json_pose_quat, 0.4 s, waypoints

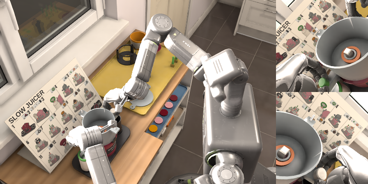R 466 -118 953, 2 -1 -100, 92 -38 3, 20, tips 15 30 124, 23 65 124, 5 65 125, -10 43 56, -22 42 51. L 547 67 953, 0 -1 -100, -71 71 -1, 11, tips 15 -32 123, 24 -58 125, 5 -59 124, -10 -42 56, -22 -42 51. Base. Camera 261 667 1957, 8 -67 -74, -99 -13 0
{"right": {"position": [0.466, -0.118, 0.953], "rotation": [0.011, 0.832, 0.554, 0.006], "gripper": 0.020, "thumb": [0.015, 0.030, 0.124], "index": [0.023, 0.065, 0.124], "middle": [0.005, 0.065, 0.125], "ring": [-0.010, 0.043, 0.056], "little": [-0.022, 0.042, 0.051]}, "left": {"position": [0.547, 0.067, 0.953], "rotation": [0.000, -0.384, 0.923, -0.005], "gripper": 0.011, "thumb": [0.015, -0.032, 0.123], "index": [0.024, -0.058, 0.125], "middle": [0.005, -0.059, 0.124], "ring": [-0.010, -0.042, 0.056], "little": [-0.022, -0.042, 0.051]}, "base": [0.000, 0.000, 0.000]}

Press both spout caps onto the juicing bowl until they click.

{"right": {"position": [0.467, -0.118, 0.958], "rotation": [0.009, 0.832, 0.555, 0.002], "gripper": 0.005, "thumb": [0.018, 0.053, 0.116], "index": [0.022, 0.055, 0.122], "middle": [0.005, 0.054, 0.121], "ring": [-0.011, 0.042, 0.056], "little": [-0.021, 0.042, 0.051]}, "left": {"position": [0.547, 0.067, 0.957], "rotation": [0.001, -0.382, 0.924, -0.001], "gripper": 0.000, "thumb": [0.018, -0.059, 0.113], "index": [0.021, -0.045, 0.120], "middle": [0.005, -0.046, 0.118], "ring": [-0.011, -0.042, 0.056], "little": [-0.021, -0.041, 0.052]}}
